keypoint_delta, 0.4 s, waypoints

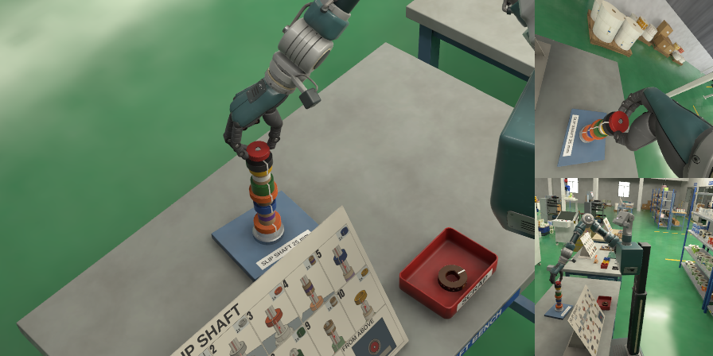R -112 1136 1137, 0 100 0, -98 0 -21, 33, tips 13 23 124, 23 72 125, 6 69 125, -10 43 56, -22 42 51. Base. Camera 1396, -6 73 68, 100 8 0

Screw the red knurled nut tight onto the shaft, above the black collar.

R501500497487501484515501518t508524493i498487497m500490496r500500500l500500500 B500500500
